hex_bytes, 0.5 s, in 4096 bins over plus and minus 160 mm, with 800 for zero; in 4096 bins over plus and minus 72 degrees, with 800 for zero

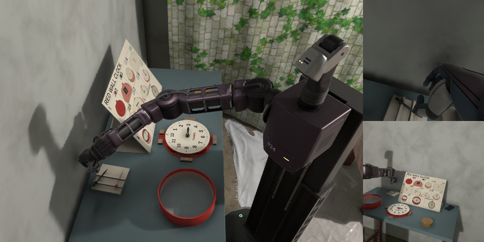R -336 983 698, 1 100 -1, -89 1 46, 11, tips 14 23 91, 14 57 92, 6 36 62, -8 34 55, -18 33 50. Base. Camera 1092, 1 72 70, 100 -1 0

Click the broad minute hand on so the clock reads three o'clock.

7FE806A0C800800800DB4800800800800800800800800800800800800800800800800800800
